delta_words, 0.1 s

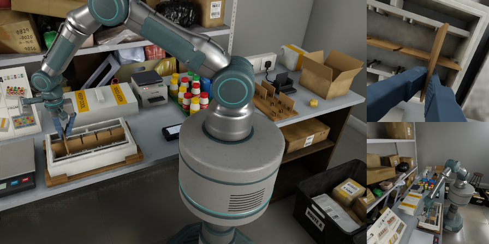R -462 685 861, -1 100 0, -91 -1 -41, 3. Base. Camera 790, 1 58 81, 100 -1 0

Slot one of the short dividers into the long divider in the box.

R left 1 down 21 tipaway 0 close 3 B500500500
